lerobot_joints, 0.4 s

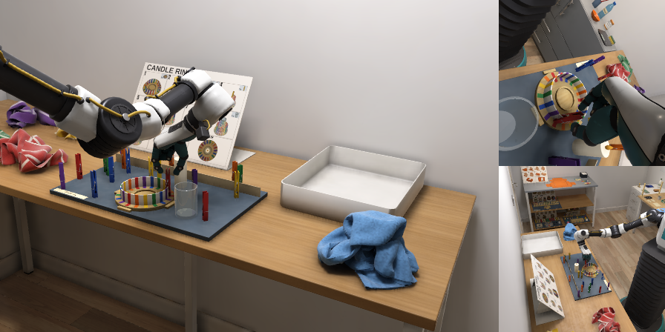R joints 32 40 64 78 -104 -109, 464 -423 97, 22 11 -97, -14 99 8, 13, tips 15 27 124, 15 67 125, 6 43 70, -10 41 62, -22 40 56. Torso joints 461. Base. Camera -733 -788 586, 93 12 -36, 14 -99 3
{"j1.pos": 32.1, "j2.pos": 40.0, "j3.pos": 63.8, "j4.pos": 78.0, "j5.pos": -104.2, "j6.pos": -108.8, "grip.pos": 13, "thumb_x.pos": 15.1, "thumb_y.pos": 27.5, "thumb_z.pos": 123.9, "index_x.pos": 15.0, "index_y.pos": 66.7, "index_z.pos": 125.4, "middle_x.pos": 6.4, "middle_y.pos": 43.4, "middle_z.pos": 69.9, "ring_x.pos": -10.0, "ring_y.pos": 40.9, "ring_z.pos": 62.1, "little_x.pos": -21.6, "little_y.pos": 39.7, "little_z.pos": 55.8, "t1.pos": 460.7, "forward.pos": 0.0, "left.pos": 0.0, "turn_left.pos": 0.0}

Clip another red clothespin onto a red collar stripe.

{"j1.pos": 31.7, "j2.pos": 41.2, "j3.pos": 66.4, "j4.pos": 79.4, "j5.pos": -104.9, "j6.pos": -106.7, "grip.pos": 14, "thumb_x.pos": 15.1, "thumb_y.pos": 27.1, "thumb_z.pos": 123.9, "index_x.pos": 14.9, "index_y.pos": 66.5, "index_z.pos": 125.3, "middle_x.pos": 6.5, "middle_y.pos": 44.0, "middle_z.pos": 74.2, "ring_x.pos": -10.0, "ring_y.pos": 40.2, "ring_z.pos": 66.4, "little_x.pos": -21.0, "little_y.pos": 38.6, "little_z.pos": 59.5, "t1.pos": 460.7, "forward.pos": 0.1, "left.pos": 0.0, "turn_left.pos": 0.0}
